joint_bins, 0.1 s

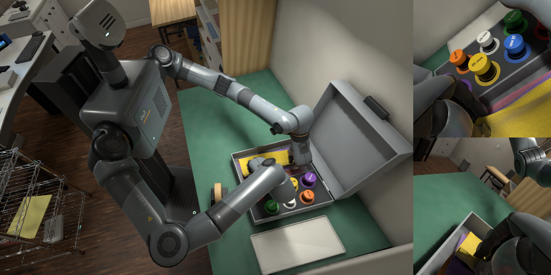R joints 55 52 -60 94 122 -70 -78, 489 -65 815, -10 20 -98, -45 87 22, 0, tips 17 45 121, 24 57 124, 6 55 123, -13 42 57. L joints 54 19 -43 73 56 -77 -15, 638 4 816, -11 20 -97, -46 86 23, 0, tips 17 -45 120, 25 -58 124, 6 -54 123, -13 -42 58. Torso joints 591. Base. Camera 476 -449 1599, -22 55 -80, 97 19 -13

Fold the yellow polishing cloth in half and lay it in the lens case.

128 128 128 128 128 127 128 18 128 125 128 128 128 128 128 129 128 128 130 128 128 128 128 128 128 128 128 19 127 131 129 128 127 129 128 127 129 128 130 130 128 128 128 128
